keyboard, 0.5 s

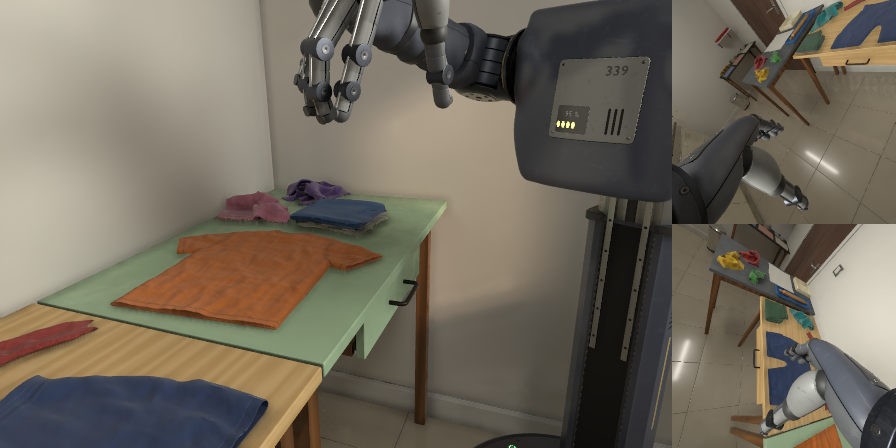R 45 28 399, 0 100 0, -80 0 -61, 96, tips 15 -12 123, 21 106 124, 4 106 125, -13 107 122, -28 104 102. L 431 112 178, 0 100 0, 80 0 60, 96, tips 15 12 123, 21 -106 124, 4 -106 125, -13 -107 122, -28 -104 102. Base. Camera 1201, -1 31 95, 100 4 0

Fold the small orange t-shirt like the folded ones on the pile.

B 50 -8 -18.0
